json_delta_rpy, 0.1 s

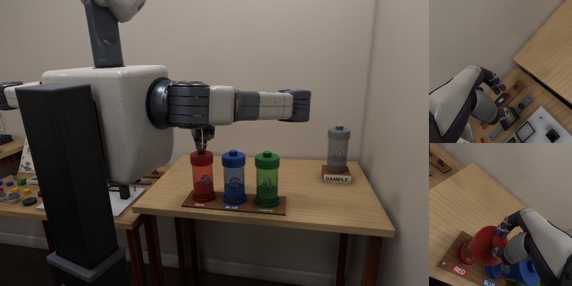R 405 -28 1036, 0 0 -100, 96 27 0, 21, tips 15 29 124, 23 64 125, 7 66 125, -10 43 56, -22 42 51. L 467 390 1093, 1 0 -100, -100 0 -1, 32, tips 15 -24 124, 24 -70 125, 6 -70 125, -10 -40 66, -22 -39 60. Base. Camera -494 -608 1391, 83 48 -30, 48 -87 -5

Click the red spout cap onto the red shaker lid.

{"right": {"position": {"x": 0.0, "y": 0.0, "z": -2.9}, "grip": 0.06}}
